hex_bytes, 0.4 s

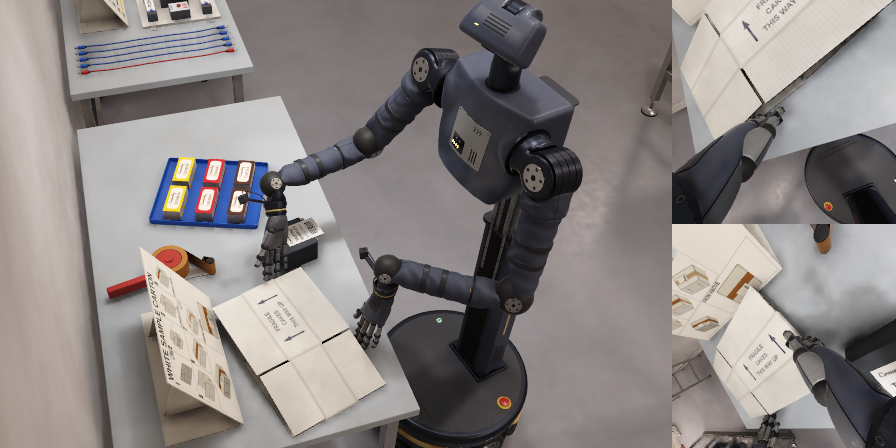R -109 1505 1330, 47 20 -86, -41 91 -1, 30, tips 56 104 74, 26 141 100, 5 157 97, -17 145 97, -41 123 86. L 170 1593 1224, 47 82 31, 68 -57 46, 29, tips 55 -104 75, 26 -141 100, 4 -155 100, -17 -145 98, -39 -122 87. Base. Camera 1648, 1 71 70, 100 -2 0

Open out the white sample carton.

8BE58E80F97B80C7B6B668008008008008008007F47E981A80080080080B8147EC800800800800800800AD88008008008008008007F97F57DB800800800800800800800800800
